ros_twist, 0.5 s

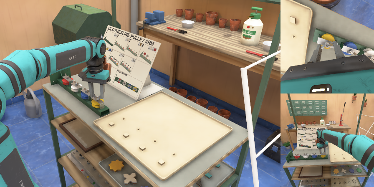R 449 236 80, 0 0 -100, -60 80 0, 39. Camera -21 -685 667, 53 69 -49, 80 -61 2

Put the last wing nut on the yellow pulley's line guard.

twist: {linear: {x: 0.001, y: 0.000, z: 0.000}, angular: {x: 0.00, y: 0.00, z: -1.34}}
gripper: {position: 0.028}
